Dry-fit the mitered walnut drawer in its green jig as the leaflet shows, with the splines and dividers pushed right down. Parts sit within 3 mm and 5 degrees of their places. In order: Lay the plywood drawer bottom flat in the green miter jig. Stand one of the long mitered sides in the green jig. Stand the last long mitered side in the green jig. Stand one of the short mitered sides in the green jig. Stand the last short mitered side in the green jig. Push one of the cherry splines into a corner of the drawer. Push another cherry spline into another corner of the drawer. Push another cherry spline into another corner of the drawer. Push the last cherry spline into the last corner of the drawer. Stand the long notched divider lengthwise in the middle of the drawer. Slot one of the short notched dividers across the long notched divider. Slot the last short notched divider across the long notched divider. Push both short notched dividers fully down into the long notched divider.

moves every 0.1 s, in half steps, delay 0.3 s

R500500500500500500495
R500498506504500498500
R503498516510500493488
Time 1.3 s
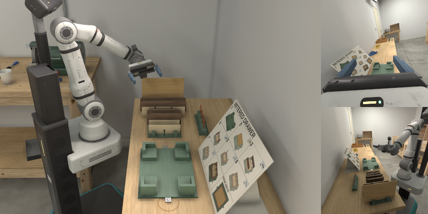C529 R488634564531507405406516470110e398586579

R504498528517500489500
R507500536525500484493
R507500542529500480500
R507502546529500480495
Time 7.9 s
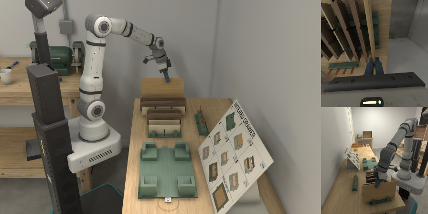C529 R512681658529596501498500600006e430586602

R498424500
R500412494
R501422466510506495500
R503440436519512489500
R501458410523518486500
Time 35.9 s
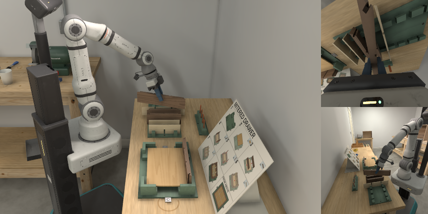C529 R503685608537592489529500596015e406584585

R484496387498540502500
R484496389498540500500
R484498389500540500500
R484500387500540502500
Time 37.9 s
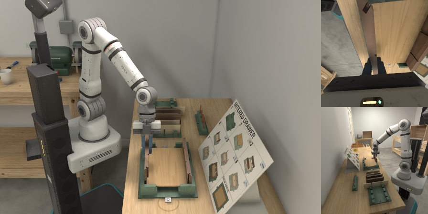C529 R488693506501594465600500502015e429585577

R500500500
R500502500
R500508500
R500510500
R500510500
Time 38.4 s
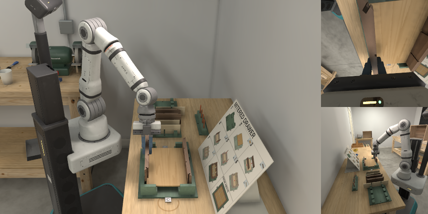C529 R488693506501594465600500502015e429585577

R500510500
R500512500
R500510500
R500508498
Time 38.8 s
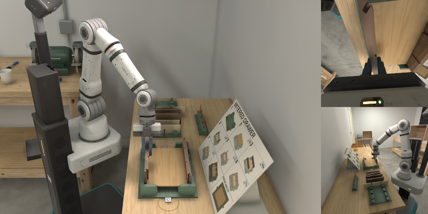C529 R488695506501594465600500502015e430586576

R500506494
R500508496
R500508500498500500500
R498508502496500500500
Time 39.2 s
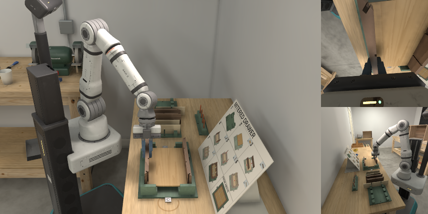C529 R488698506501594465600500502015e431586575

R494506500
R494504500498500500500
R498506500
R498508502498500500500
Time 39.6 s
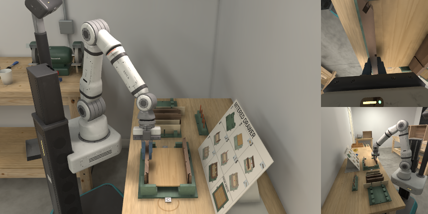C529 R488699505501593463600500502015e432586575

R498510502498500500500
R498508502
R498508502498500502500
R498508500
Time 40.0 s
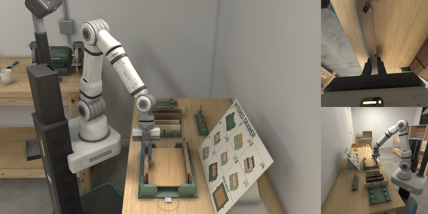C529 R487701505501592462600500503015e432586574

R498506500498500500500
R498506500498500500500
hold
hold
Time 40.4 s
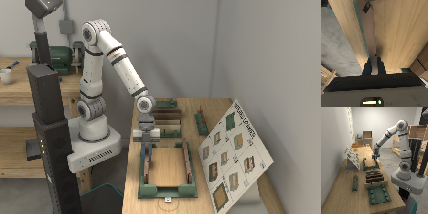C529 R487702506501592460600500503015e433586574

R500500500500500500500
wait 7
R500500500500500500512
hold
hold
hold
hold
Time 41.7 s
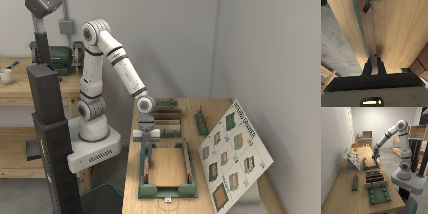C529 R487703506501591460600500503015e433586574

hold
hold
hold
hold
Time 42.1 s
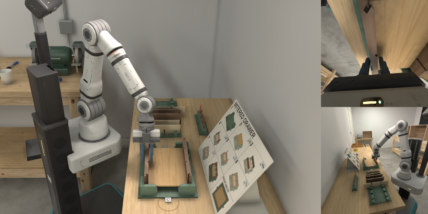C529 R487703506501591460600500503027e433586574

hold
hold
hold
hold
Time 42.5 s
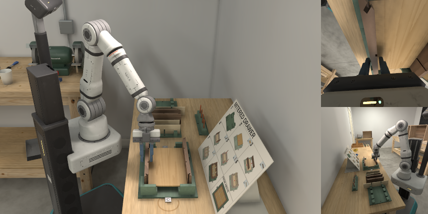C529 R487703506501591460600500503027e433586574

hold
R500478500
R498456502
R499438512502496502500
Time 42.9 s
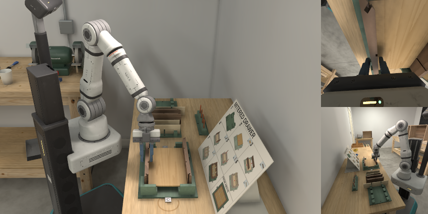C529 R487703506501591460600500503027e433586574

R502434526502490502500
R508450552504478504500
R509472573506468504503
R512488583508464503500
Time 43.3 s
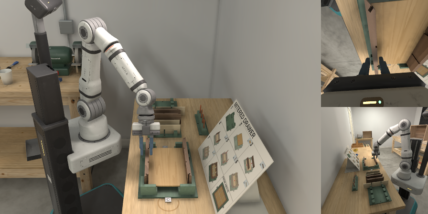C529 R487693507501592460600501505027e429585578

R510494585508464503500
R512496585506464504500
R512498585506464504500
R512500585506464502500
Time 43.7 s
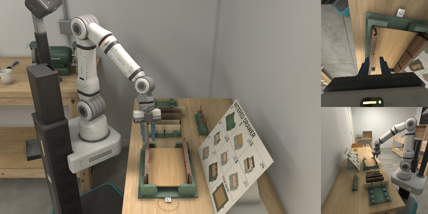C529 R490687523508593465596502527030e419584586

R510500585506464502500
R510502585506464500500
R512502585504462500500
R513504587504462500500
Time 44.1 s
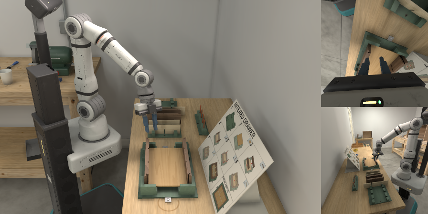C529 R492686541514595472586503551030e411584591

R513504587504462498503
R512506585504464498500
R512506585502464498500
R513508587502464498500
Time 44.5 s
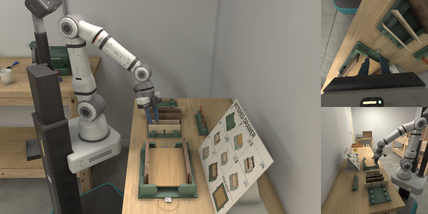C529 R494687559521595479569501573030e404584592

R513508587502462496500
R512510585502462494500
R510512585500464494500
R513512587500464494500
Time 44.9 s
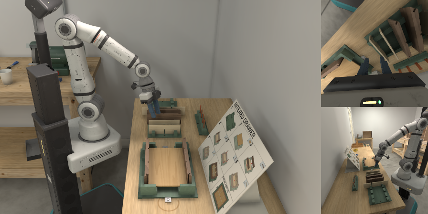C529 R497688577527595486547499588033e400585590

R513512587500464494500
R512516583498464494500
R512518577497468492500
R511518563500474494500
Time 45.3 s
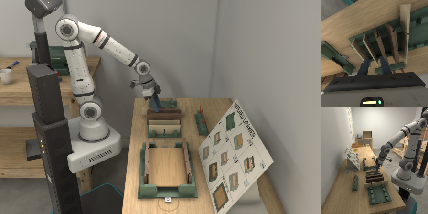C529 R499690595534594494522499598033e401585587

R505516546500480496500
R504510524
R501504508
hold
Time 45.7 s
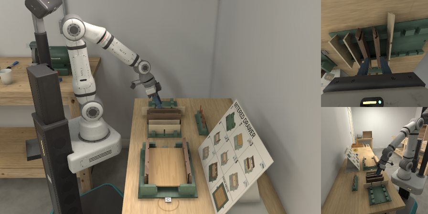C529 R501694610539592500501500600033e406584586

hold
R506514500500500500497
R514530501500500500496
R520544501
R522548500
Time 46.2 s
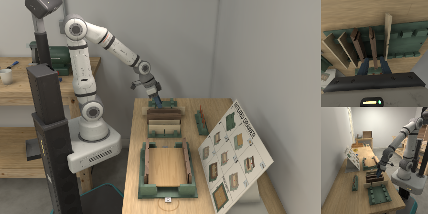C529 R501695612540592501498500600033e408584586

R520542501
R516532501
R508518499
hold
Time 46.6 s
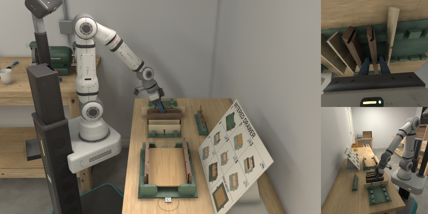C529 R505704612539592501498500600029e418584590

hold
R500498500500498498471
hold
R500500500500500500500
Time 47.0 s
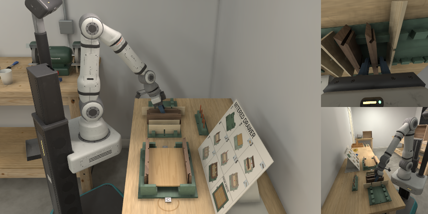C529 R507707612539592501498500600029e424584592

hold
hold
hold
hold
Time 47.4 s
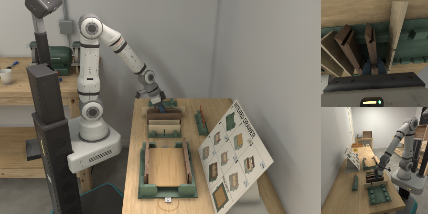C529 R507707612540592501497500600015e424584592

hold
R500476500
R500452500
R498426500
R498416494
R499426462
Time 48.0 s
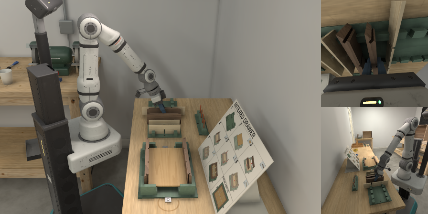C529 R507704612540592501498500600015e422584591

R502448424
R505468401
R502476396
R502482392
